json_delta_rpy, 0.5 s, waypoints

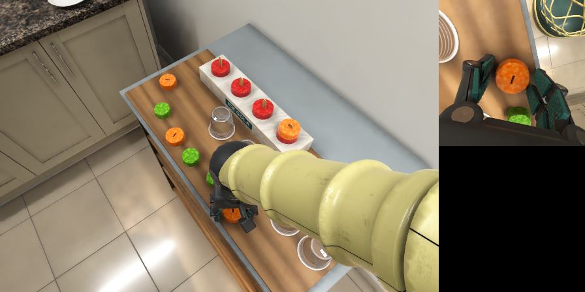R 545 -134 914, -1 0 -100, -44 90 0, 65. Camera 360 -203 1566, 44 23 -87, 41 -91 -3

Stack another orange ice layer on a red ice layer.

{"arm": {"position": {"x": -0.9, "y": 0.2, "z": -1.2}, "rotation": {"roll": 0.0, "pitch": -0.1, "yaw": 0.0}, "grip": 0.36}}
